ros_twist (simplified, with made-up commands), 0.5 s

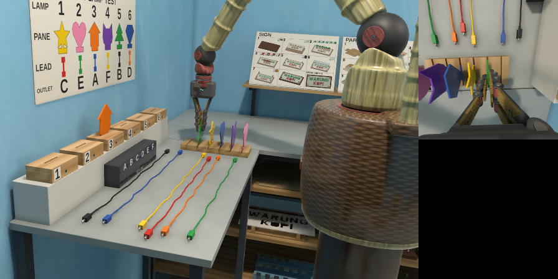R 604 -317 91, 0 0 -100, 100 2 0, 3. Base. Camera 206 1171 471, 23 -94 -27, -97 -25 6

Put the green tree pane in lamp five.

twist: {linear: {x: 0.071, y: 0.059, z: 0.123}, angular: {x: 0.00, y: 0.00, z: 0.00}}
gripper: {position: 0.000}
cmd_vel: {linear: {x: 0.000, y: 0.000}, angular: {z: 0.000}}
